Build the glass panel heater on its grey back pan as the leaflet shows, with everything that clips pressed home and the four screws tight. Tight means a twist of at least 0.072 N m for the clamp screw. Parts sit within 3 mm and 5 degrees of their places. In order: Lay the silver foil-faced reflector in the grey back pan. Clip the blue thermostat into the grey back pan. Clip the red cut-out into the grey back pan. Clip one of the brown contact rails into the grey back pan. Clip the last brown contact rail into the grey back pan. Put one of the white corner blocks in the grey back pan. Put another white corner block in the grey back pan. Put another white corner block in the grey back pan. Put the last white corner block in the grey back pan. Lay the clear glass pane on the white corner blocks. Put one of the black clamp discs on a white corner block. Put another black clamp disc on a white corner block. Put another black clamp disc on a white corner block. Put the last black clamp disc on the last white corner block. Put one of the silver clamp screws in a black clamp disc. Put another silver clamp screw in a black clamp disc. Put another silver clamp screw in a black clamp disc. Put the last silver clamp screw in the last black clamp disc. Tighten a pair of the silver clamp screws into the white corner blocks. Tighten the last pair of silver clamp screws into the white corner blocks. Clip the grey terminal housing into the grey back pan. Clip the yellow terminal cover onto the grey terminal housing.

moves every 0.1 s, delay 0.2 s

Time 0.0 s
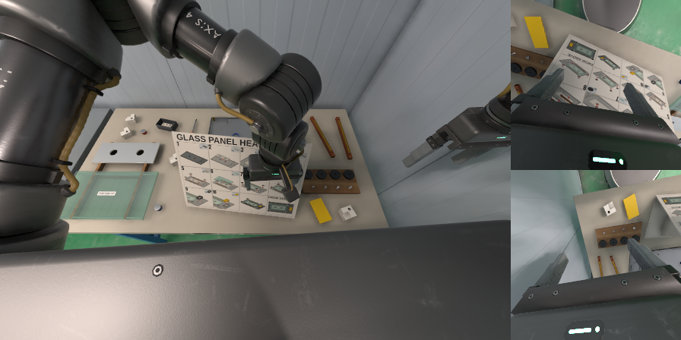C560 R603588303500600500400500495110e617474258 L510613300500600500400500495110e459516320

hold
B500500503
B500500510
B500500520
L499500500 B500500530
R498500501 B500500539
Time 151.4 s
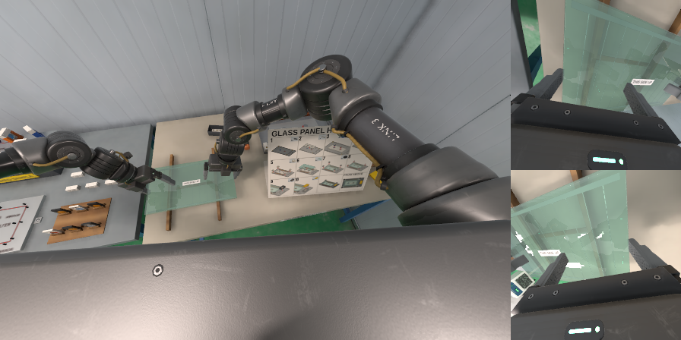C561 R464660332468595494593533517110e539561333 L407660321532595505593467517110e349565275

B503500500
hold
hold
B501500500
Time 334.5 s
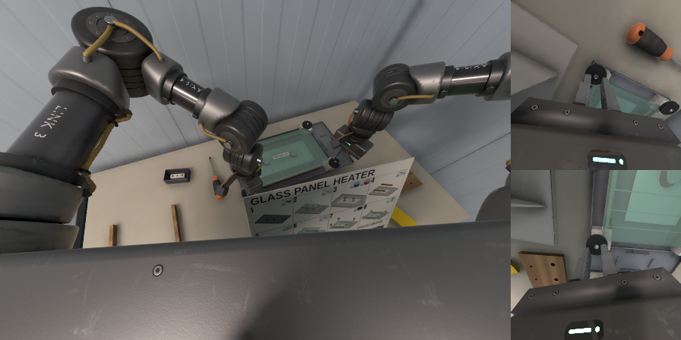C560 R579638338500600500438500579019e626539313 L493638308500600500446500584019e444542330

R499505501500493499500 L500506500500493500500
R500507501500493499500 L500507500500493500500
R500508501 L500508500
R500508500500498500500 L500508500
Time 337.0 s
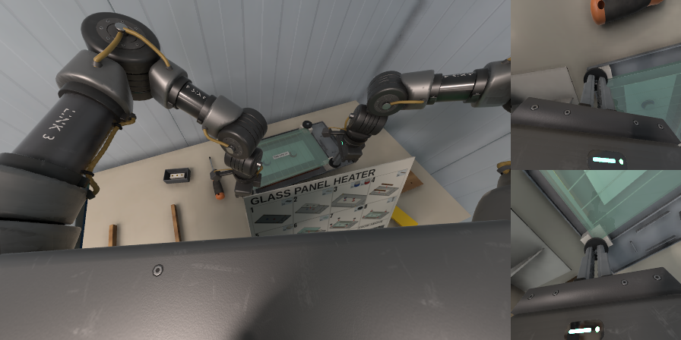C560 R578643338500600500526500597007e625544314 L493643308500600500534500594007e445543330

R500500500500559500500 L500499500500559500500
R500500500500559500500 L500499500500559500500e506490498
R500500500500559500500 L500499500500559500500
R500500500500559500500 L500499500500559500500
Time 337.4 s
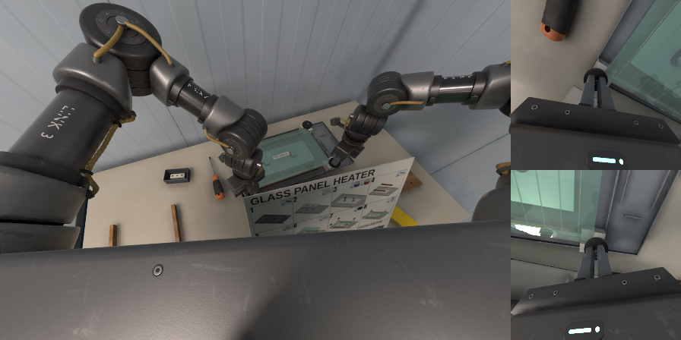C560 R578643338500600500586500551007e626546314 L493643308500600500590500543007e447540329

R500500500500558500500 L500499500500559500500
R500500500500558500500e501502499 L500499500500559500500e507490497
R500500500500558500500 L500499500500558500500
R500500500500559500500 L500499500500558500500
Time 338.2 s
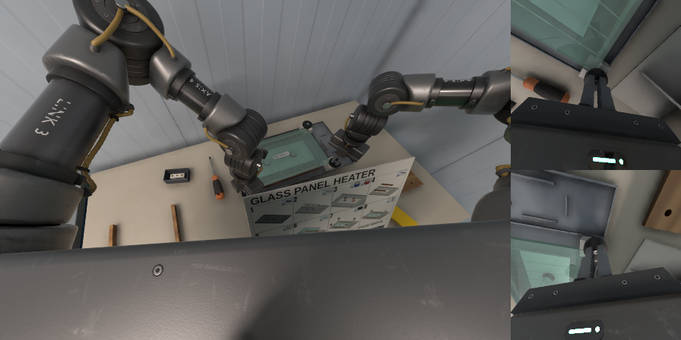C560 R578643338500600500554500416007e627550313 L493643308500600500546500411007e450534328

R501499500500559500500e501501499 L500499500501559500500
R501499500500559500500 L500499500500559500500
R501499500500558500500e498495502 L500499500500559500500e503495498
R501499500500559500500e497493503 L500499500501559500500e498500500
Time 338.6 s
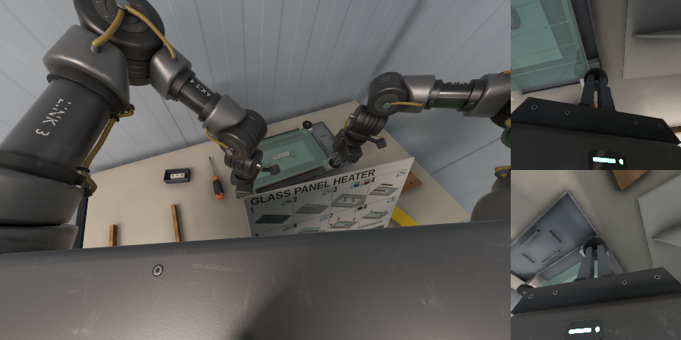C560 R578644338500600500479500402007e628551312 L493644308500600500470500404007e451535328

R501499500500559499500 L500499500500560500500
R501499500500556500500 L500499500500556500500e497501501
R501499500500538500500 L500499500500537500500
L500499500500517500500
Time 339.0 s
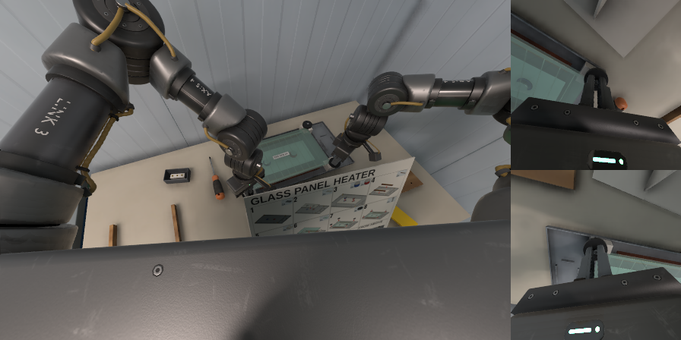C560 R578643338500600500417500444007e627550313 L493643308500600500413500452007e451534328

hold
hold
hold
R500499500500499500510 L500499500500499500510
R500499500500494500500 L500499500500494500500
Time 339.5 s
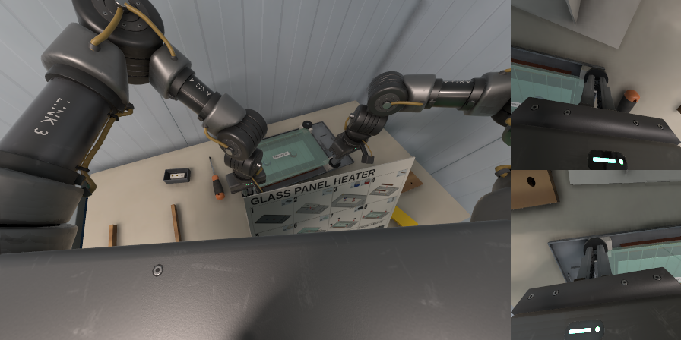C560 R578643339500600500410500457007e628550313 L493643308500600500406500465007e450534328

R500499500500474500500 L500499500500475500500
R500500499500453500500e499494501 L500500500500454500500
R500500499500440500500 L500500500500441500500
R500500500500437500500 L500500500501437500500
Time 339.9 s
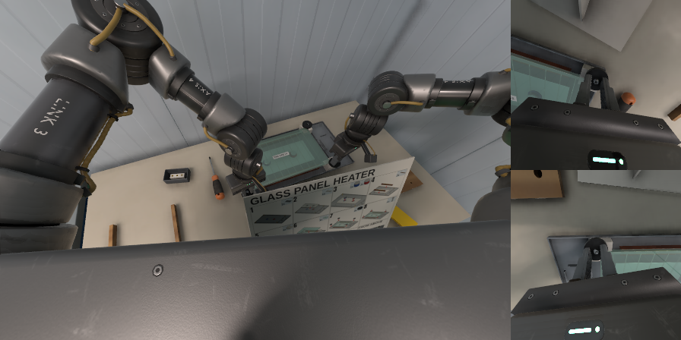C560 R578643339500600500426500433017e627550313 L493643308500600500420500440017e449535328

R499500500500437500500 L499501500501437500500e495507502
R500500500500436500500e497493502 L500500500500436500500
R500500499500436500500 L499500500500435500500
R500499500500437500500 L500500499500437500500
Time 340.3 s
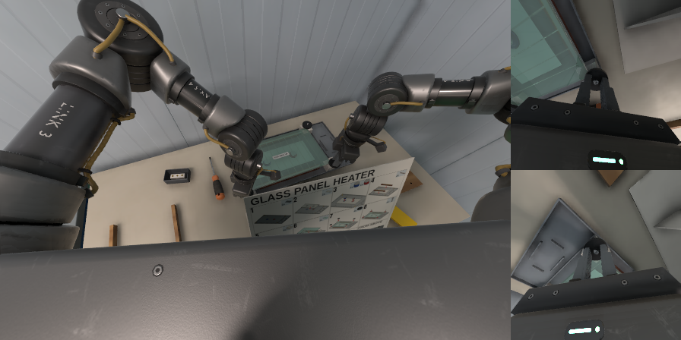C560 R578643339500600500500500400017e627548313 L493643308500600500491500400017e448538329

R499500500500436500500 L500500499500436500500e497507501
R500500500501437500500 L500500500500437500500
R500500500501436500500e498495501 L500500500500436500500
R500499500500436500500 L500500500500436500500
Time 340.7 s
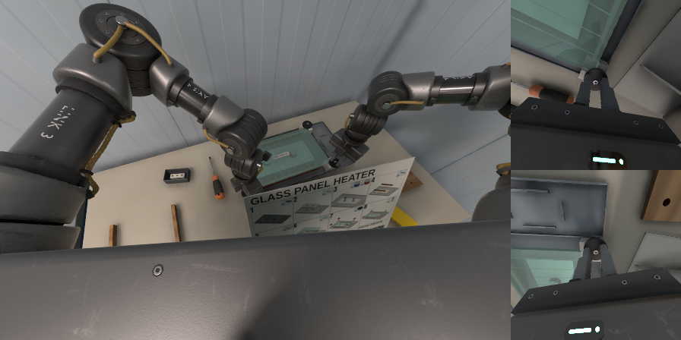C560 R578643338500600500574500432017e626546314 L493643308500600500567500426017e446541330

R500499500500436500500 L500500500500436500500
R500500500500436500500e498494501 L499500500500436500500
R500500500500436500500 L500500500500436500500e499506500
R500500500500437500500 L500500499500437501500
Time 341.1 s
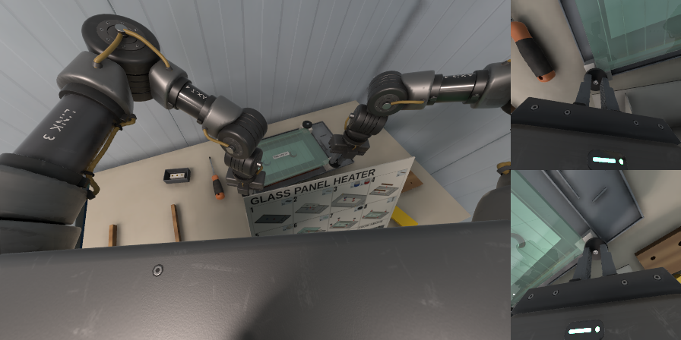C560 R578643338500600500600500510017e626544314 L493643308500600500600500501017e444545330

R500499500500436500500 L500499500500436501500
R500500500500437500500 L500500499500437500500
R499500500500437500500e501502500 L500500500500437500500e496506500
R499500500500436500500 L500500500500437500500e501494500
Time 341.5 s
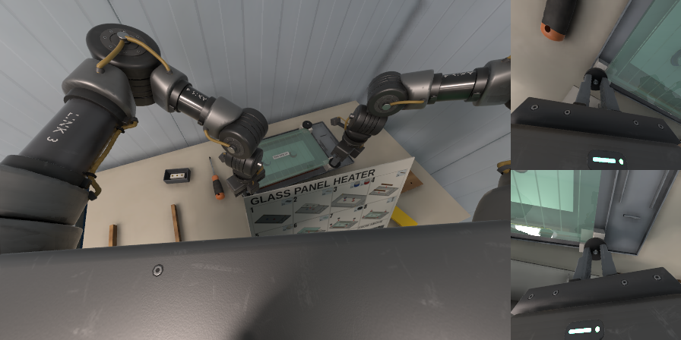C560 R578643339500600500560500580017e624542315 L493643308500600500566501575017e443548330

R500500499500436500500 L500499500500436500500
R501499499500437500500 L500500499500437500500e500497500
R500499500500439500500 L500500499500439500500
R499500500500444500500 L499500500500444500500
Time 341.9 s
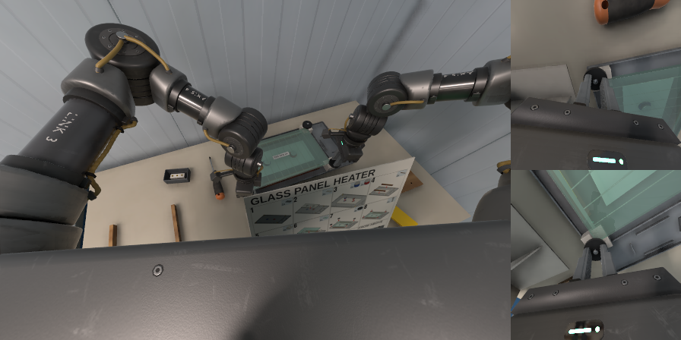C560 R578643338500600500481500598017e624542315 L493643308500600499489501599017e443547330

R500501500500463500500 L499500500500462500500
R500500500500484500482 L500500500500483500482
R500499500500495500500
R500500500500497500500 L500500500500498500500
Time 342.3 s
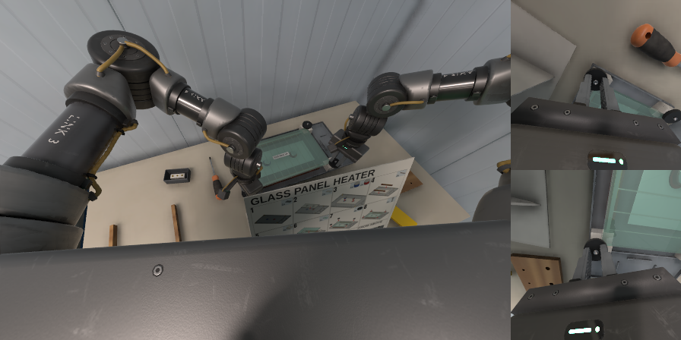C560 R579643339500600500434500575013e624541315 L493643308500600500440500580017e443549330

L500500500500498500500
R500500500500501500500 L500500500500501500500
R500500500500520500500 L500500500500520500500
R500500500500541500500 L500500500500541500500
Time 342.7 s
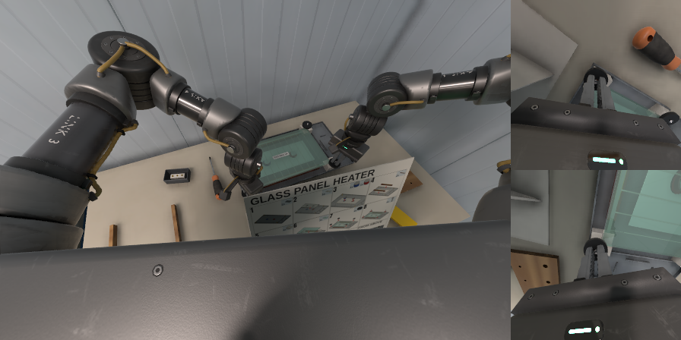C560 R578643339500600500432500574008e624541315 L493643308500600500439500579007e443549331

R500500500500555500500 L500500500500554500500e505490499
R500500500500558500500 L500500500500558500500
R500500500500559500500e502501499 L500500500500559500500
R500500500500559500500 L500500500500560500500
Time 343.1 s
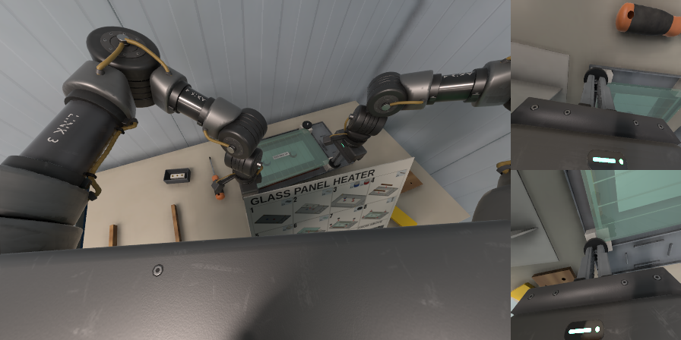C560 R578643339500600500487500599008e625543315 L493643308500600500495500600007e444546330

R500499500500559500500 L500500500500559500500
R500499500500559500500 L500500500500559500500
R500499500500559500500 L500500500500559500500
R500499500500558500500e502503499 L500500500500558500500e506491498
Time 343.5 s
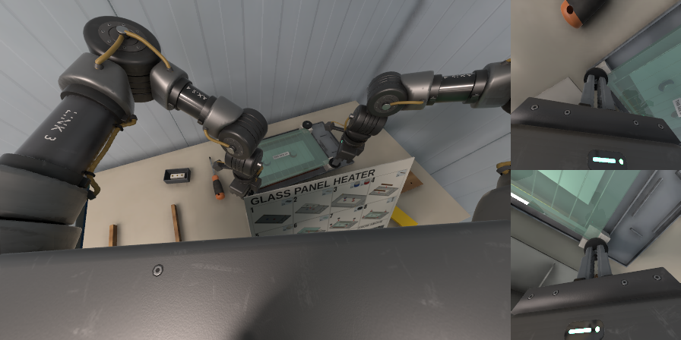C560 R578643338500600500560500580008e626545314 L493643308500600500567501574007e445544330

R500499500500559500500 L500500500500559500500
R500499500500559500500 L500500500500559500500
R500499500500559500500 L500500500500559500500
R500499500500558500500e501502499 L500500500500558500500e506491498
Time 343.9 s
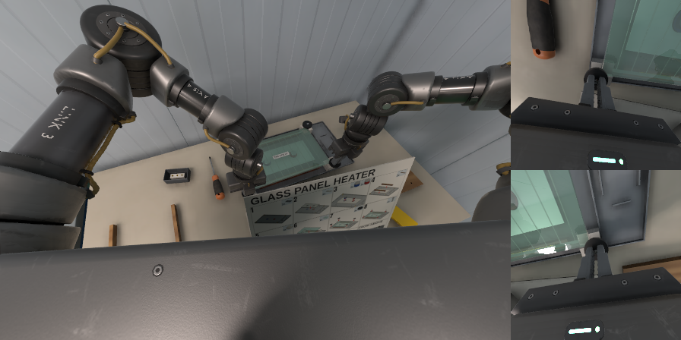C560 R578643338500600500599500515008e626546314 L493643308500600500600500506007e447541330

R500499500500558500500 L500500500500558500500
R500499500500559500500 L500500500500559500500
R500499500500559500500 L500500500500559500500
R500499500500559500500e501503499 L500499500500558500500
